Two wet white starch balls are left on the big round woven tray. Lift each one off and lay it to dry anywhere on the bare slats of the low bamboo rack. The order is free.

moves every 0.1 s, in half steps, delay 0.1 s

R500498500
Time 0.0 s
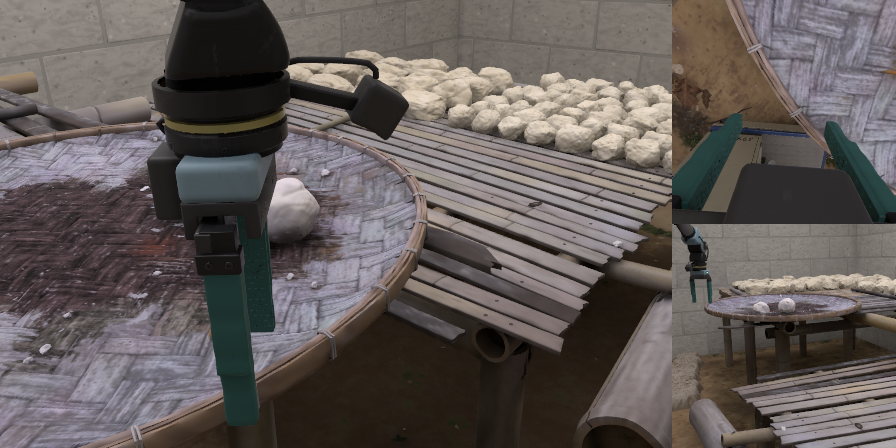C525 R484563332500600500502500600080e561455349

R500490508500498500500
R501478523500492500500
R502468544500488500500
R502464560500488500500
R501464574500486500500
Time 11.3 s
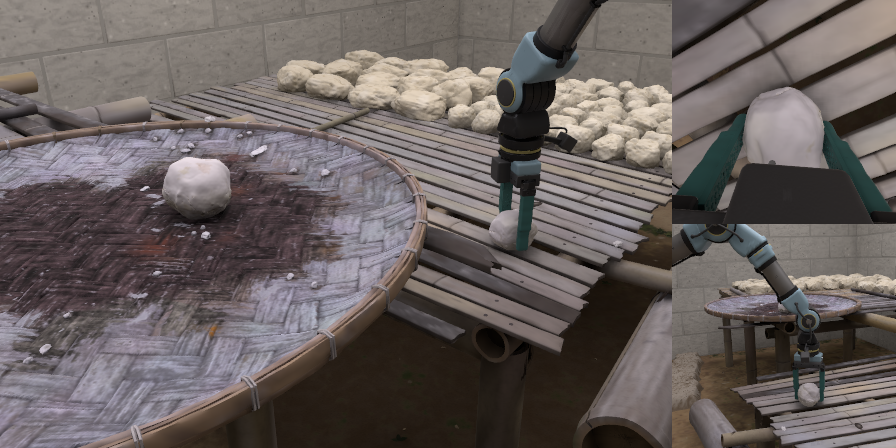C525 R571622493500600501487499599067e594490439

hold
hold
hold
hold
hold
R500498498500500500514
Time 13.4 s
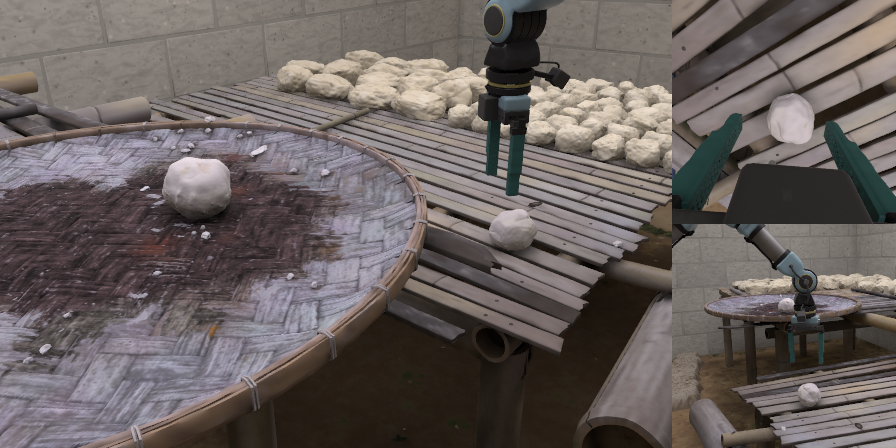C525 R561592487500600501489499599080e593472426

R431428459500506500500
R430428459500506500500
R428430458500506500500
R430430459500506500500
R428430456500506502500
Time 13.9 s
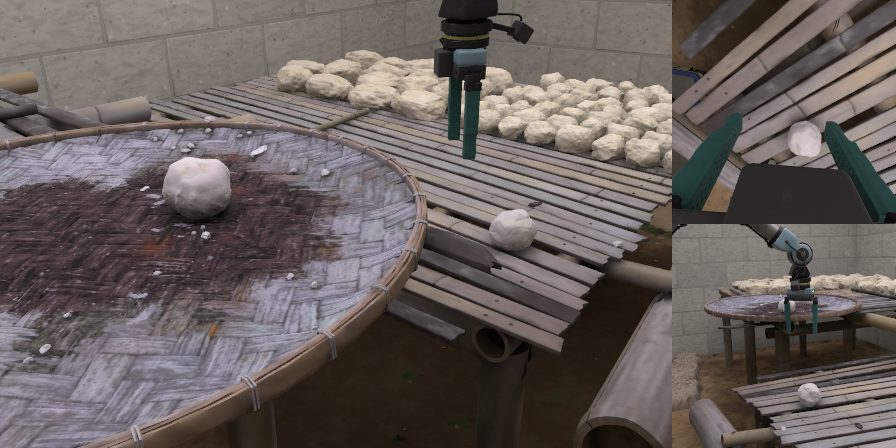C525 R542573476500600501494499600080e586463414

R428434456498506501500
R425438454498508500500
R419446452500508500500
R417454452500506500500
R415464449500506500500
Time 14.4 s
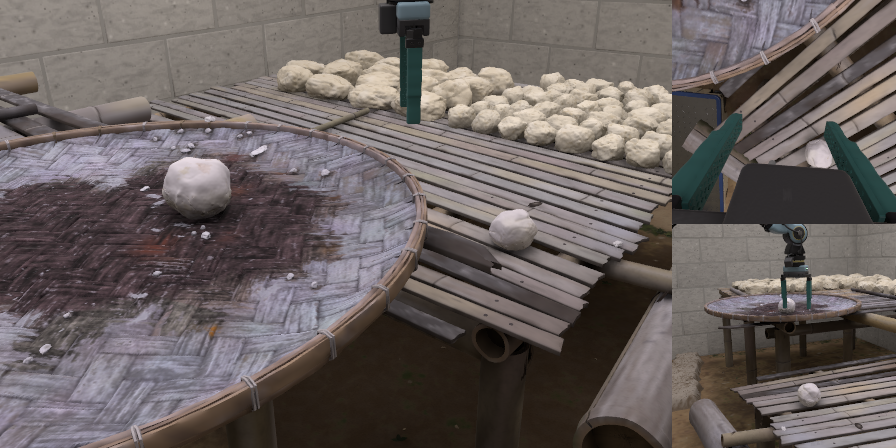C525 R521557464500600500501500600080e580460404

R410474446500506500500
R408484446500506500500
R408494446500506502500
R408500444500506502500
R408502444500506500500
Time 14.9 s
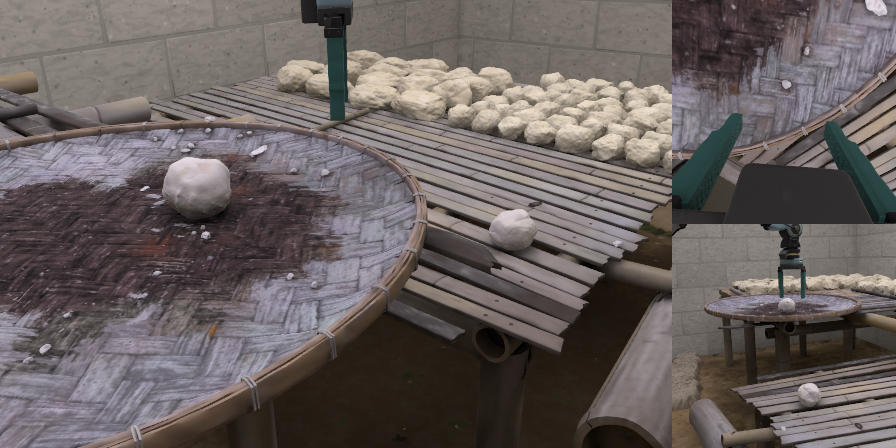C525 R497553450500600500507500600080e568463399

R408504446500506500500
R408504446500506502500
R408504446500506502500
R410502446500508500500
R421504453500508500500
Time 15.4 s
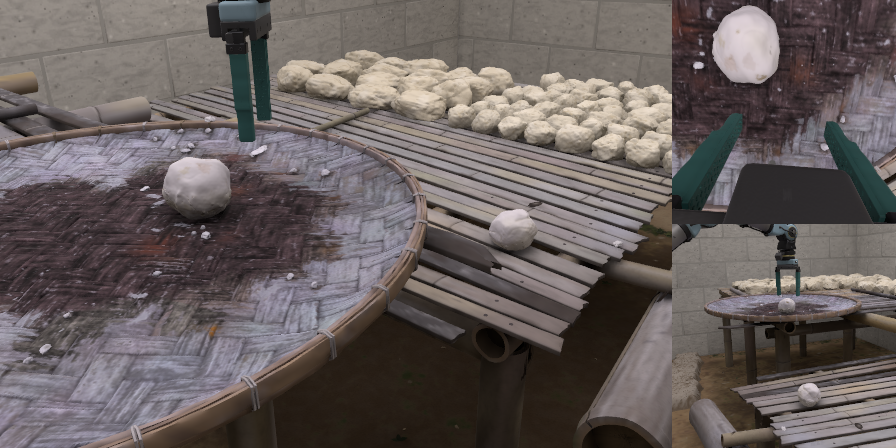C525 R472554435500600500513500599080e552475395

R435504460500506502500
R452502470500504502500
R464500477500504500500
R480498487
R495498497
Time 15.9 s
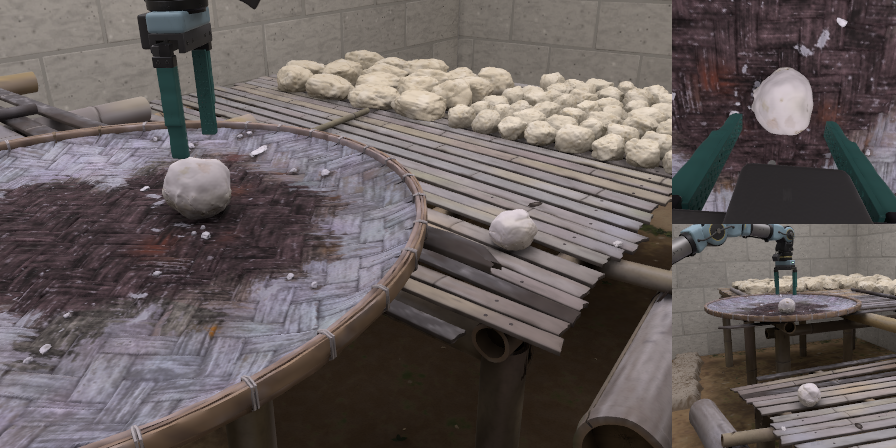C525 R457555426501600500518500598080e540490391

R502498500500500502500
hold
hold
R500496500
hold
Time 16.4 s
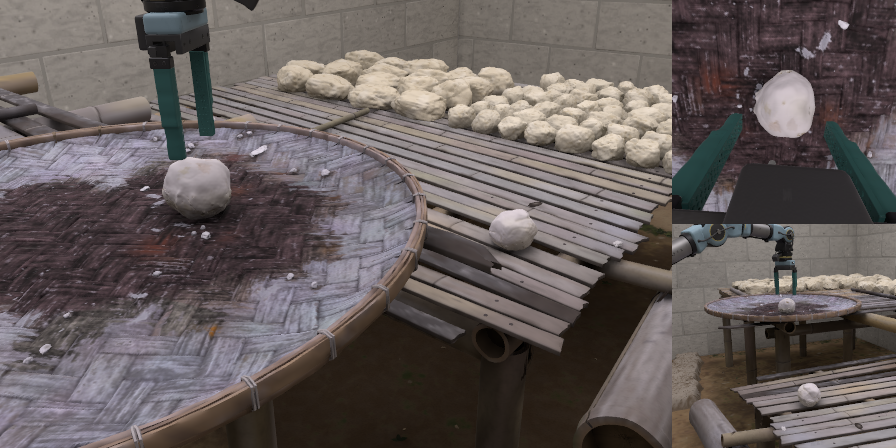C525 R457555426500600500518500598080e540490391

R500506500
R498522501
R498536501
R498546501
R500550500
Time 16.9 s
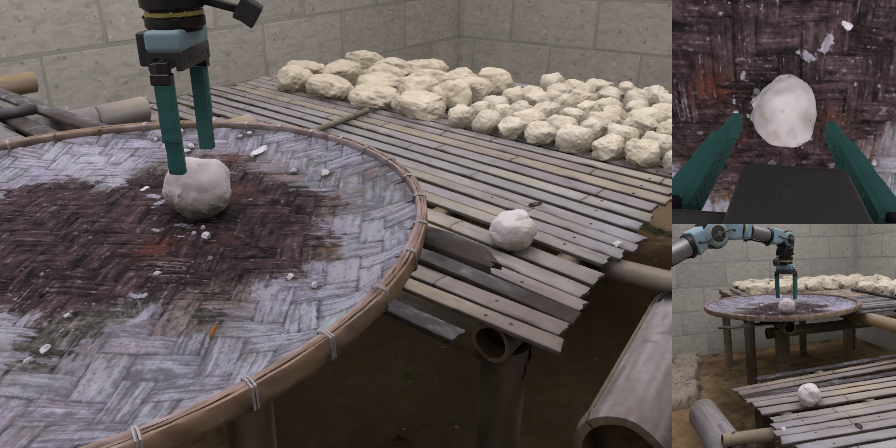C525 R456560426500600500518500598080e539492391

R500552500
R500544500
R502534500
R502520500
hold
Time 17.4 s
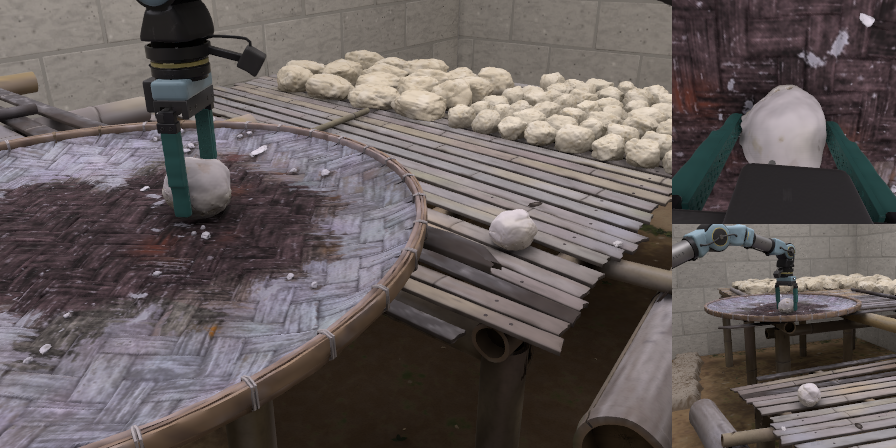C525 R456572427500600500518500598080e538494392

hold
R500498498500500500497
hold
R500498500500500500497
hold
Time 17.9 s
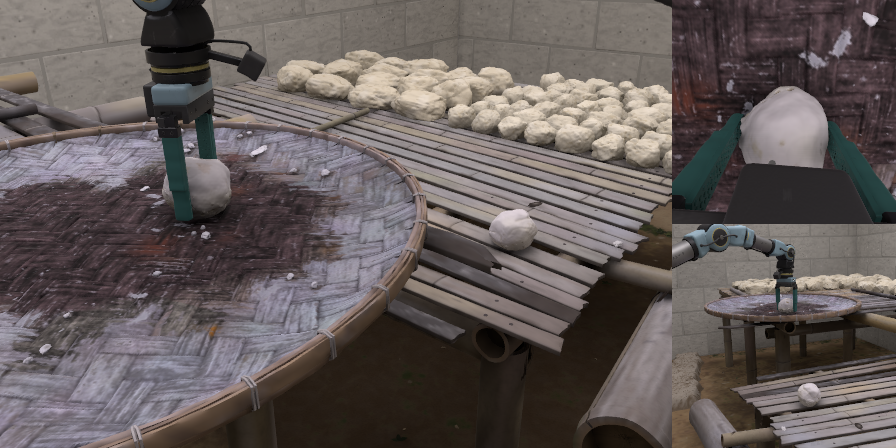C525 R456573426500600500518500598075e538495392

R502498500500500500497
hold
R502496500500500500497
hold
R500498500500500500497
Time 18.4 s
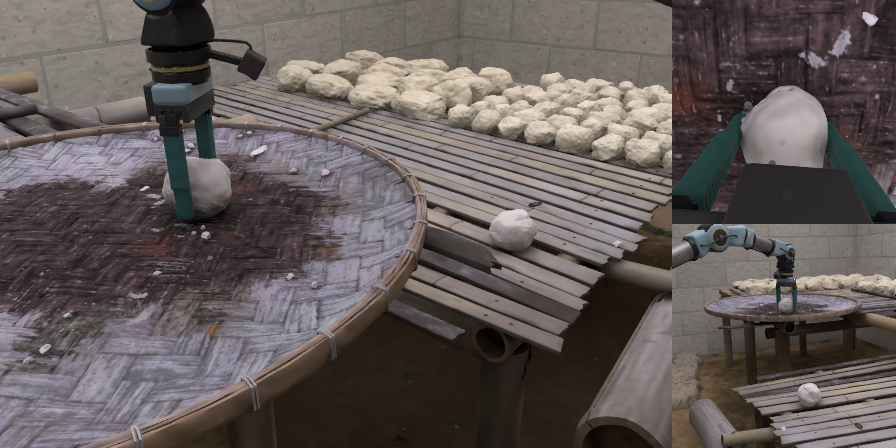C525 R456573426500600499518500598072e538495392

hold
R500498500500500500497
hold
R502498500500500500497
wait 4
R502498500502500500497
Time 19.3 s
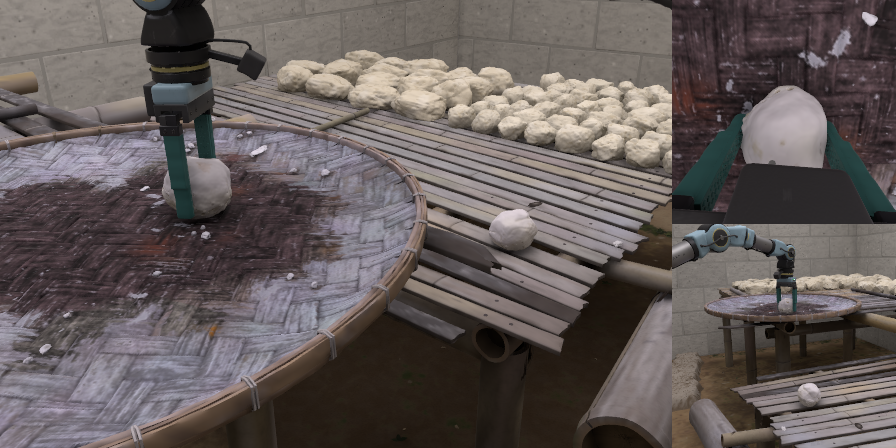C525 R456573427500600499518501598070e538495392

hold
hold
hold
R502482500
R507464506
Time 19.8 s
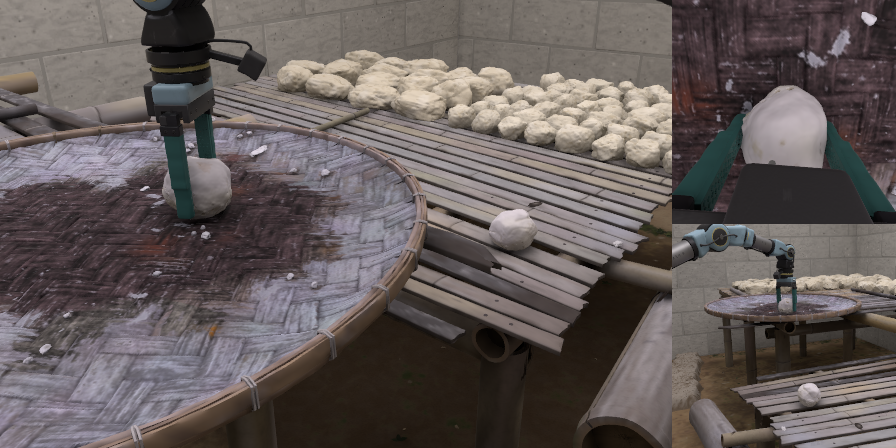C525 R457573427500600500518500598070e538495392

R518446519
R535440533
R554444552
R568454567
R577468575
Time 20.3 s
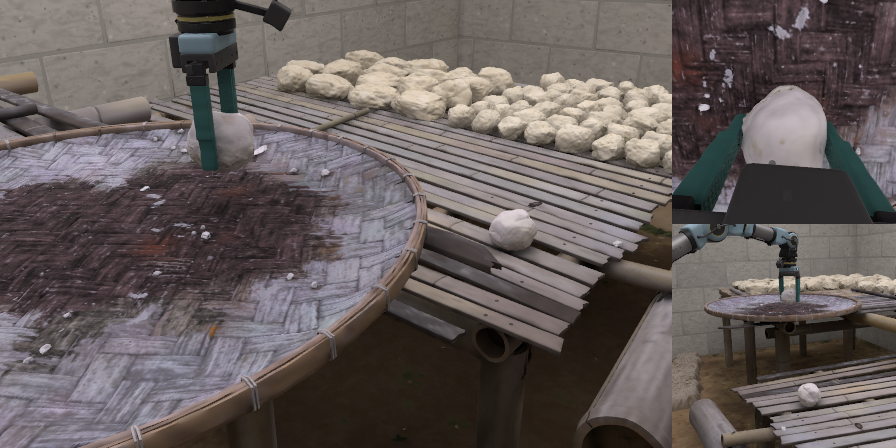C525 R465560435500600500518500598070e544487394

R580478578
R580488578
R580492578
R579496576
R578496578
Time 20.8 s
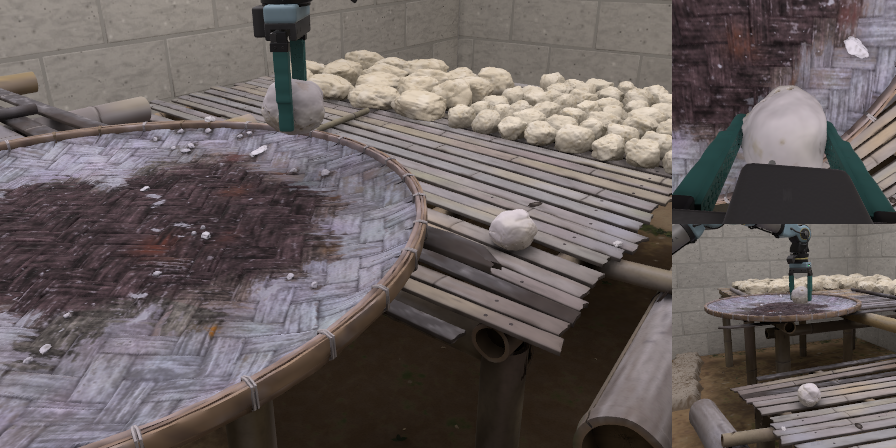C525 R487557456500600500518500598070e557477403

R580496578
R581498576
R580500578
R578502578
R577514575
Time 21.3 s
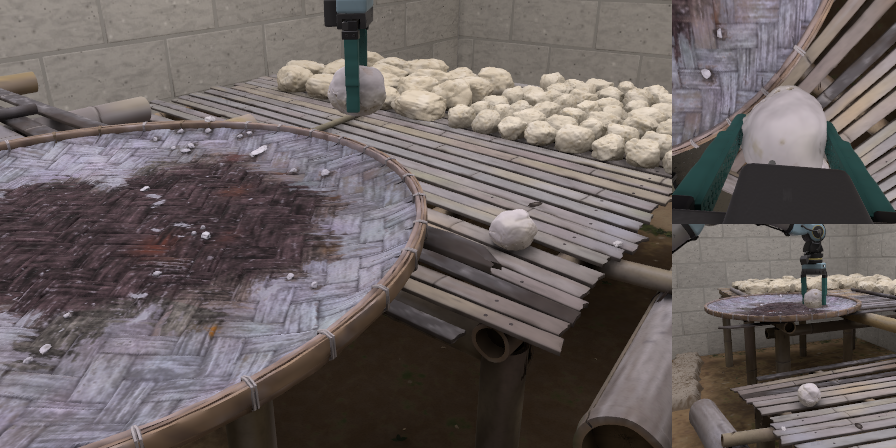C525 R508557478500600500518500598070e568475413

R575526573
R574540571
R567552565
R562566560
R555574554
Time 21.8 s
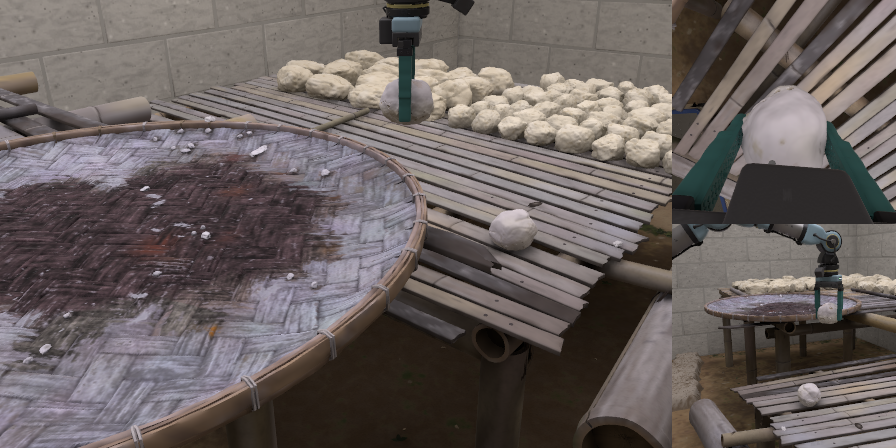C525 R527568497500600500518500598070e576480424

R552582549
R547586546
R547588546
R545588543
R542588541
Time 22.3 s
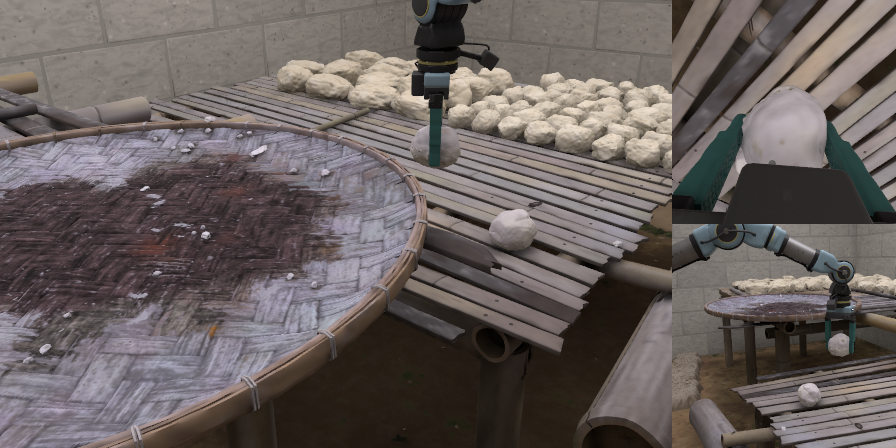C525 R541592510500600500518500598070e580494435

R539590536
R527586527
R517578516
R507562506
R504544501
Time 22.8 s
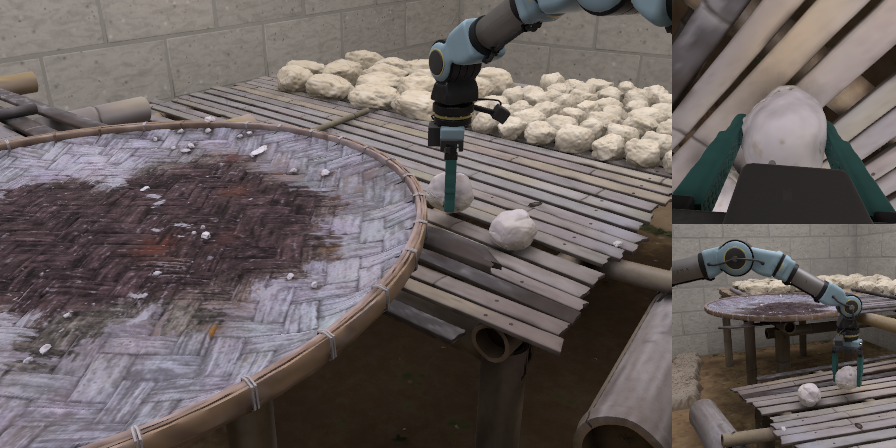C525 R548616517500600500518500598070e583513443

R500526500
R500516500
R500504500
hold
hold
R500500498500500500511
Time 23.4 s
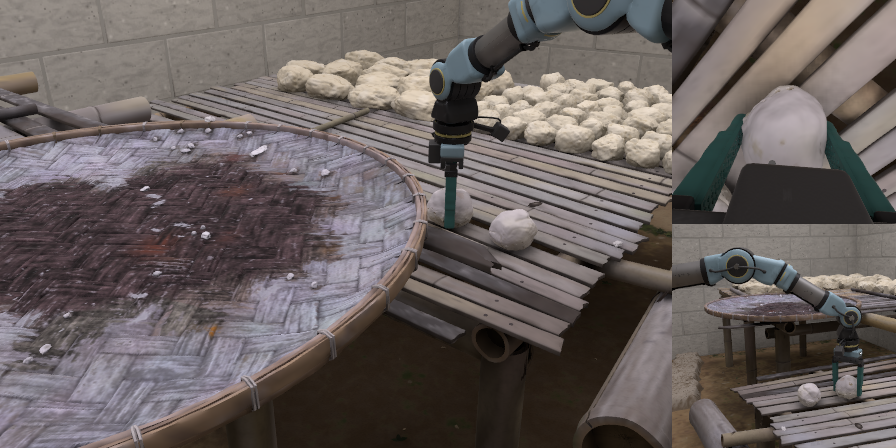C525 R548622518500600500518500598070e582518444

hold
hold
hold
R500486500
R500468500
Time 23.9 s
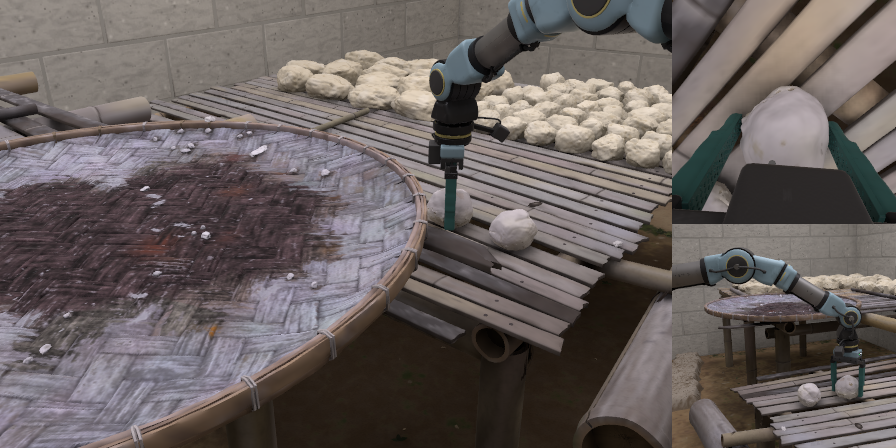C525 R548622517500600500518500598080e582518444

R500444500
R500422498
R500408498
R502406500
R502416500
